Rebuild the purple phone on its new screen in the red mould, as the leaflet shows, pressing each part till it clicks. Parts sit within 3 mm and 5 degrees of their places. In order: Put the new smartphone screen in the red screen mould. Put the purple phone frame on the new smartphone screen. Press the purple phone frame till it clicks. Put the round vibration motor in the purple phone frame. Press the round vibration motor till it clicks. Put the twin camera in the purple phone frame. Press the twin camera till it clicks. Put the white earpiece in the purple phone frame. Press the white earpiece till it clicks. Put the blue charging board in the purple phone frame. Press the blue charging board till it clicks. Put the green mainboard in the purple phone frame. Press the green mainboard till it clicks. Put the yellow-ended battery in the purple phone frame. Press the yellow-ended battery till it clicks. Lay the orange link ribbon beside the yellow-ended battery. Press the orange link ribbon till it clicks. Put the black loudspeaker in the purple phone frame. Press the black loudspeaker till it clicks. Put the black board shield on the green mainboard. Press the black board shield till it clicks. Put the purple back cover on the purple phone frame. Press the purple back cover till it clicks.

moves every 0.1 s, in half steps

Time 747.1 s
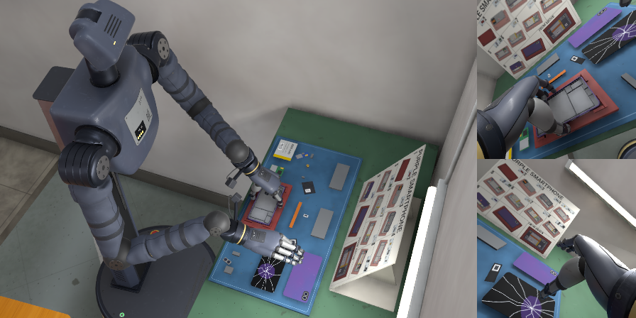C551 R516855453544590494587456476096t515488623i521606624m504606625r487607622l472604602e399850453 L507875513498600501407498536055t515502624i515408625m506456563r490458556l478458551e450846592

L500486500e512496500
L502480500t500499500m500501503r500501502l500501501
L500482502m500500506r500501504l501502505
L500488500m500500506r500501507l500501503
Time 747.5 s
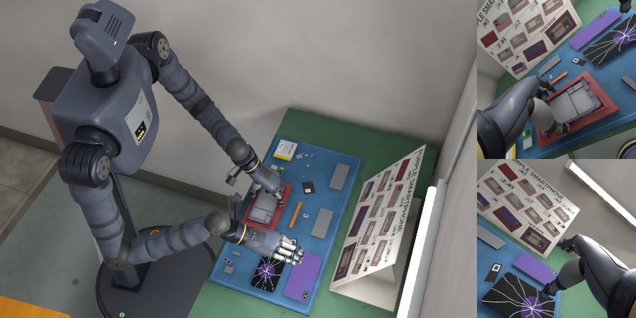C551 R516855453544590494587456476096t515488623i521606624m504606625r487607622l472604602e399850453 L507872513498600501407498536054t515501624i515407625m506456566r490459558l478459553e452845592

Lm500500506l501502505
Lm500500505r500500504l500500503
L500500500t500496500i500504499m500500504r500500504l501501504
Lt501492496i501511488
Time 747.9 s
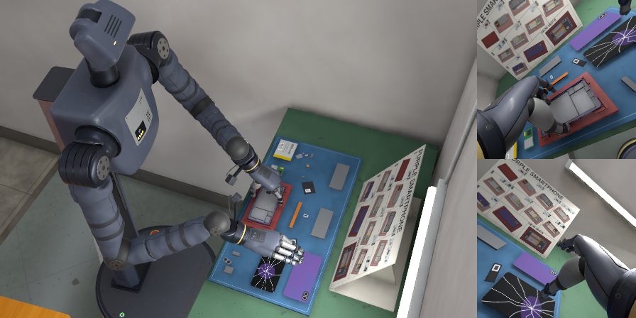C551 R516855453544590494587456476096t515488623i521606624m504606625r487607622l472604602e399850453 L507871513498600501407497536053t515500624i515408625m506456573r490460565l478460558e453845592

Lt501488489i501513484
Lt501488483i501509485
Lt500494489i500503493
Lt500496492i500501497
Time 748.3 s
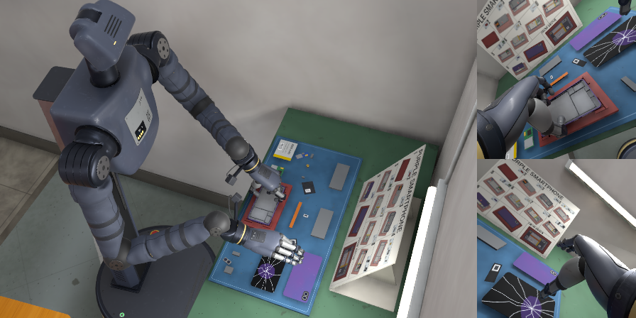C551 R516855453544590494587456476096t515488623i521606624m504606625r487607622l472604602e399850453 L507871513498600501407497536031t516485610i516422608m506456574r490460566l479461559e453845592

Lt499499500i500501500r500500499
Lt500499498i500500499
hold
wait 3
L498516502i500500501
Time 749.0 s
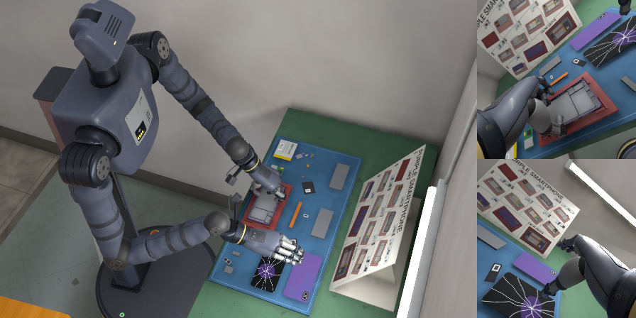C551 R516855453544590494587456476096t515488623i521606624m504606625r487607622l472604602e399850453 L507872513498600501407498536030t516484607i516422607m506456574r490460566l479461559e453845592

L499532504499498496500
L499536504
L498532502
L500526500
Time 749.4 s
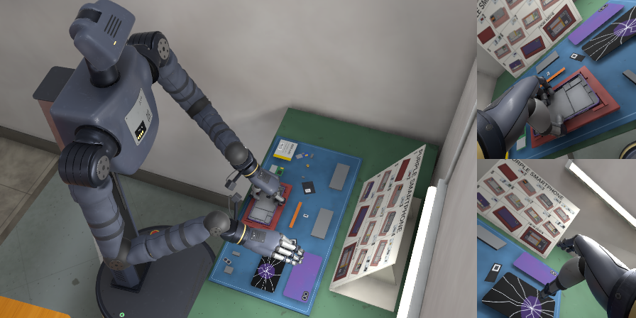C551 R516855453544590494587456476096t515488623i521606624m504606625r487607622l472604602e399850453 L507878513500600500407500536029t516483607i516423607m506456574r490460566l479461559e450846594

L500526500
L498534500500502500500
L498542502
L499542504
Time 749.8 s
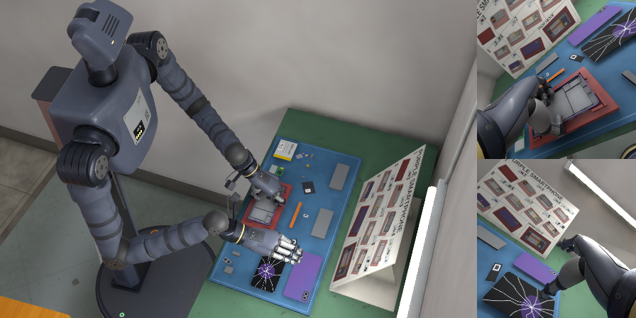C551 R516854454544589494586456476096t515488623i521606624m504606625r487607622l472604602e399850453 L507879513500600499407500536028t515483606i516424607m506456574r490460566l479461559e449846594

L499538504
L499526504i500498501
L499508504t502502501
L498490502
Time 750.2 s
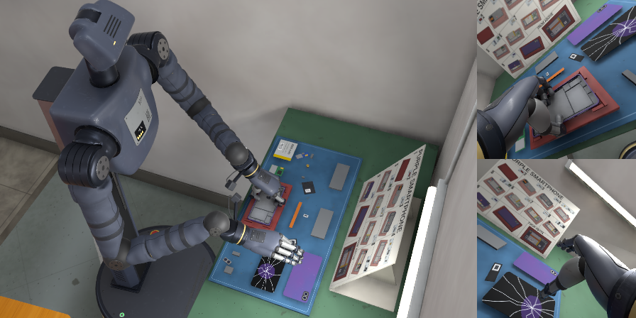C551 R516855453544590494587456476096t515488623i521606624m504606625r487607622l472604602e399850453 L507878513499600500407499536028t516483607i516423607m506456574r490460566l479461559e450846593

L498474500500498502500t502502501i499497502
L500462498500500502500t500501500i499499501
L500464498500500502500t499500500i500501500
L500478498500500502500
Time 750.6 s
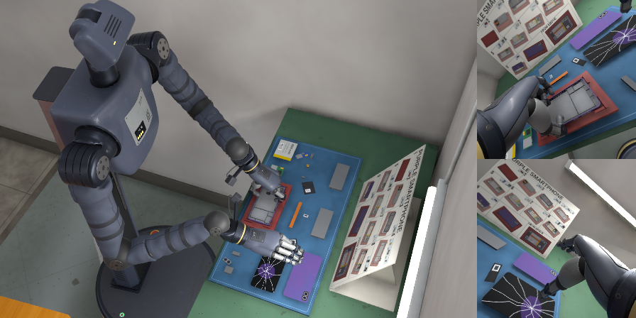C551 R516855453544590494587456476096t515488623i521606624m504606625r487607622l472604602e399850453 L507872513498600500407498536030t516484607i516422608m506456574r490460566l479461559e451846592

Li500501499
hold
L500500500t500499500
hold
